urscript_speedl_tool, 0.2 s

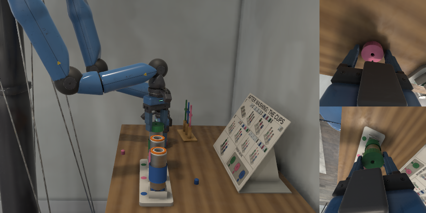R 0 410 1194, 0 100 -1, 80 0 60, 59. L 25 570 1439, 0 100 0, 22 0 -98, 77. Base. Camera 586, 1 27 96, 100 -3 0

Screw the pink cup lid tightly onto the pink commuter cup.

speedl(in_tool([-0.001, 0.000, 0.005, 0.00, 0.00, 0.00]), a=5) # right
rq_move(124) # right
speedl(in_tool([-0.001, -0.004, 0.008, 0.00, 0.00, 0.00]), a=5) # left
rq_move(47) # left
set_base([0.000, 0.000, 0.00])
